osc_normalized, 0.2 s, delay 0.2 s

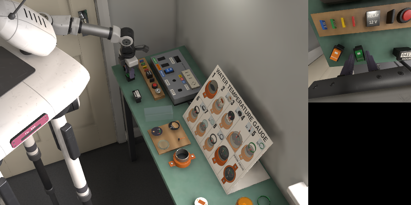R 669 73 44, -1 0 -100, -37 -93 0, 32. Base. Camera -347 -982 1514, 49 44 -76, 64 -77 -3

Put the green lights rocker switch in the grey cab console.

[0.000, 0.000, 0.000, 0.000, 0.000, 0.000, 1.00, 0.000, 0.000, 0.000]
